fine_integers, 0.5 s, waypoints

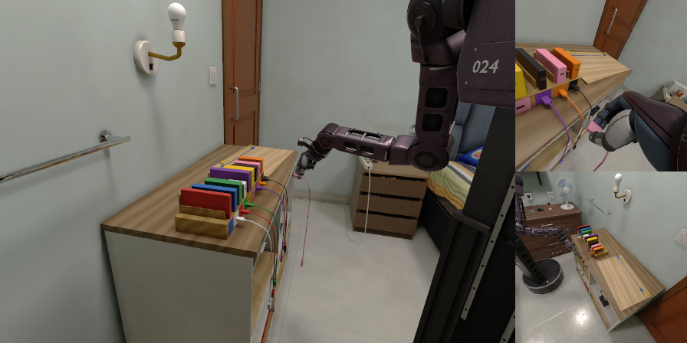R 123 -556 876, 29 -9 -95, -28 -96 0, 11, tips 13 26 104, 18 49 106, 5 50 106, -9 36 47, -18 35 43. Base. Camera 545 255 1214, -29 -89 -34, -95 30 3
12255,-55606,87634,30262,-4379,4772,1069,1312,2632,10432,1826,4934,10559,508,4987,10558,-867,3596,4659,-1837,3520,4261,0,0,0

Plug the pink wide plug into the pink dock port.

12257,-55589,87645,30263,-4380,4769,0,1444,4728,9634,1688,3501,9955,487,4436,10324,-895,3533,4715,-1802,3519,4264,2,10,0
